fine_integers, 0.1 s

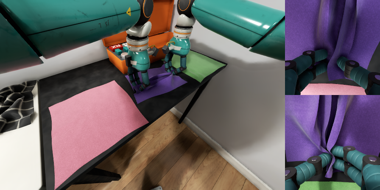R 492 -289 17, -2 0 -100, 95 31 -2, 0, tips 0 -11 142, 12 5 144, -12 6 144. L 453 -111 18, 0 0 -100, -96 -28 0, 14, tips 0 16 146, 12 -16 146, -12 -15 147. Base. Head -20 48. Camera 182 -27 277, 63 -23 -74, -34 -94 0
49233,-28922,1694,-18263,-25293,187,0,0,-1050,14166,1152,464,14365,-1151,573,14365,45288,-11131,1812,-25118,18835,-62,1373,0,1571,14556,1152,-1560,14646,-1151,-1463,14661,0,0,0,-3491,8390

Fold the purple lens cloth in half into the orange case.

49193,-28940,1627,-18262,-25288,194,0,0,-433,13917,1151,-236,14165,-1151,-127,14165,45284,-11130,1787,-25120,18837,-55,492,0,1071,14556,1152,-1060,14646,-1152,-963,14660,-1,1,-2,-3479,8392
